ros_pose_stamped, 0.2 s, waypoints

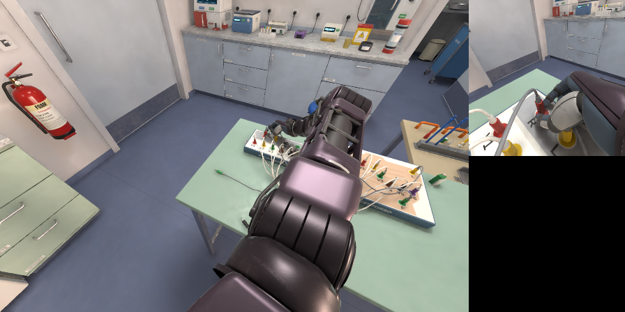R 305 -653 899, 60 41 -68, 57 -82 0, 7, tips 13 25 104, 13 53 105, 6 36 59, -8 34 53, -18 33 49. Base. Head -56 48. Camera 93 -70 1413, 37 -56 -74, -83 -55 0
pose: {position: {x: 0.3046, y: -0.6526, z: 0.8990}, orientation: {x: -0.875, y: -0.274, z: -0.381, w: 0.118}}
gripper: {position: 0.0065}
thumb: {thumb_x: 0.0130, thumb_y: 0.0255, thumb_z: 0.1041}
index: {index_x: 0.0132, index_y: 0.0529, index_z: 0.1051}
middle: {middle_x: 0.0057, middle_y: 0.0362, middle_z: 0.0590}
ring: {ring_x: -0.0085, ring_y: 0.0343, ring_z: 0.0525}
little: {little_x: -0.0178, little_y: 0.0333, little_z: 0.0489}
base: {forward: 0.0000, left: 0.0000, turn_left: 0.000}
head: {pan: -0.986, tilt: 0.830}

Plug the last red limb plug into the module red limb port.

pose: {position: {x: 0.3060, y: -0.6521, z: 0.9055}, orientation: {x: -0.886, y: -0.277, z: -0.354, w: 0.110}}
gripper: {position: 0.0095}
thumb: {thumb_x: 0.0111, thumb_y: 0.0232, thumb_z: 0.1041}
index: {index_x: 0.0122, index_y: 0.0546, index_z: 0.1050}
middle: {middle_x: 0.0057, middle_y: 0.0362, middle_z: 0.0608}
ring: {ring_x: -0.0085, ring_y: 0.0345, ring_z: 0.0544}
little: {little_x: -0.0171, little_y: 0.0333, little_z: 0.0499}
base: {forward: -0.0002, left: -0.0001, turn_left: 0.000}
